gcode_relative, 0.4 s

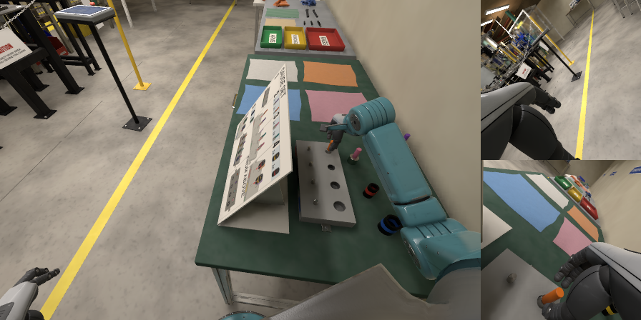R 485 -473 925, 5 -3 -100, 83 -55 6, 35, tips 15 22 124, 21 72 125, 4 72 125. L 332 333 852, 20 2 -98, -97 -10 -20, 96, tips 15 12 123, 21 -106 124, 4 -106 125. Base. Head -20 49. Camera 131 -27 1390, 62 -23 -75, -35 -94 0

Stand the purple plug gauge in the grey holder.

T1 G91 G1 X-0.1 Y0.1 Z26.8 A0.0 B0.0 C0.0 S35.7
